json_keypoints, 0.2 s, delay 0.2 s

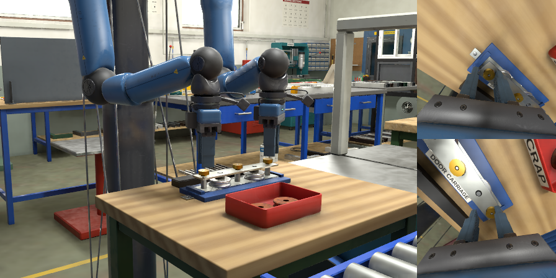R 406 -74 960, 0 0 -100, 91 -41 0, 33. L 414 133 962, 0 0 -100, 54 -84 0, 33. Base. Camera 1235 -698 1191, -78 60 -17, 61 80 0
{"right": {"points": [406.4, -73.6, 1080.4, 381.7, -62.9, 960.4, 430.5, -84.6, 960.3]}, "left": {"points": [414.1, 133.3, 1081.5, 428.1, 110.8, 961.6, 399.6, 155.5, 961.5]}, "base": [0.0, 0.0, 0.000]}

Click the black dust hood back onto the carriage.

{"right": {"points": [357.0, 2.7, 1080.4, 323.2, 10.2, 960.4, 390.8, -5.5, 960.4]}, "left": {"points": [420.6, 209.8, 1089.1, 465.5, 185.7, 969.2, 375.9, 232.9, 968.9]}, "base": [0.0, -0.1, 0.000]}
